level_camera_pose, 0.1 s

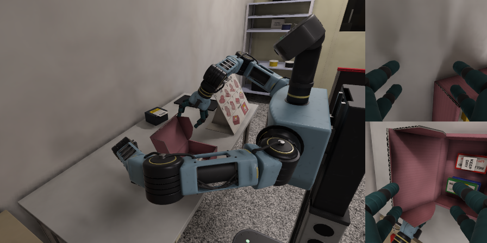R 10 409 782, -45 87 22, 81 49 -32, 69, tips 18 -43 131, 19 42 131, -19 42 131, -19 -43 131. L -182 619 665, 19 91 37, 41 -42 81, 69, tips 19 43 131, 19 -43 131, -19 -43 131, -19 43 131. Base. Camera 1501, -2 48 88, 100 5 0
R503602445455587522581549468069t500500500i500500500m500500500r500500500 L455655416519591537541458581069t500500500i500500500m500500500r500500500 B500500500

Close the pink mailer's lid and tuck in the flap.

R490594449459589521579546460069m500501500r500499500 L455655416519591538541458581069t500499500
